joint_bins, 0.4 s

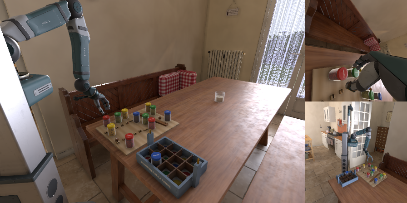R joints 34 57 133 -50 -28, 393 -229 871, -7 -30 -95, 98 -21 0, 51, tips 15 14 124, 24 80 126, 7 80 126. Torso joints 793. Base. Camera -525 -482 1303, 92 -6 -39, -7 -100 -2

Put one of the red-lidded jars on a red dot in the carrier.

127 133 125 126 128 136 128 128 128 128 128 128 128 128 128 128 128 128 128
